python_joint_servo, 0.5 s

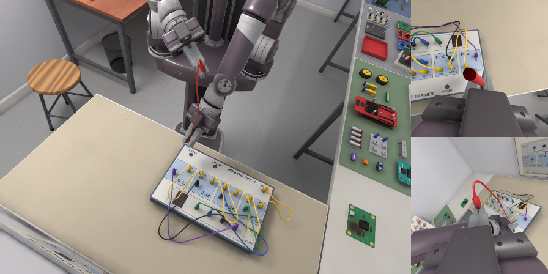R joints -15 -16 7 131 97 31 -88, 400 19 410, 61 69 -40, 57 -73 -39, 3. L joints -21 -1 43 105 110 7 -120, 455 12 159, 49 -31 -82, -54 -84 -1, 12. Torso joints 728. Base. Camera 860 64 806, -56 0 -83, -19 97 12
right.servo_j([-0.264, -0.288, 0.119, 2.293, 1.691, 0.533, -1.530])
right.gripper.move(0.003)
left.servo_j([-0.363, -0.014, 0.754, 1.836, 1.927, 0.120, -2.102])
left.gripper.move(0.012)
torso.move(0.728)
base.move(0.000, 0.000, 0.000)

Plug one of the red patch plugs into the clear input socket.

right.servo_j([-0.222, -0.141, 0.278, 2.349, 2.144, 0.690, -2.110])
right.gripper.move(0.000)
left.servo_j([-0.337, -0.179, 1.191, 1.603, 2.047, 0.151, -2.249])
left.gripper.move(0.000)
